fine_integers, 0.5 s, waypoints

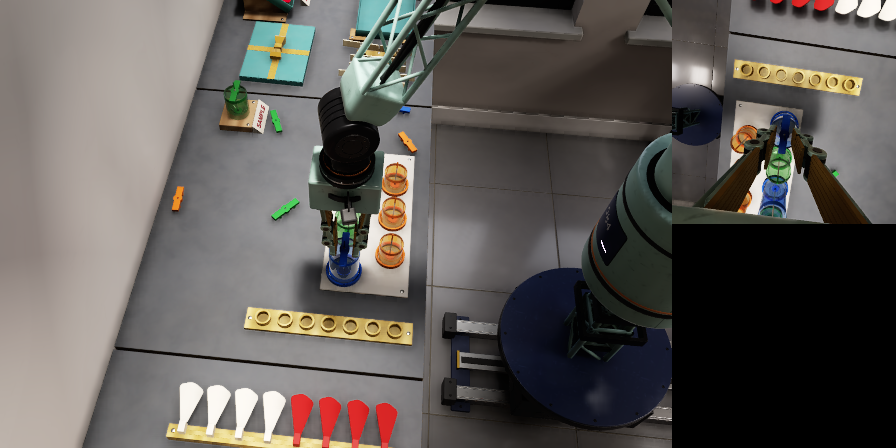R 696 158 935, 0 0 -100, 100 0 0, 30. Base. Camera 650 799 1979, 5 -55 -84, -99 -10 0
69640,15816,93509,22187,22229,-33,3034,0,0,0

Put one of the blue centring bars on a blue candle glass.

70028,15455,96876,22380,22036,-34,3335,-17,0,0
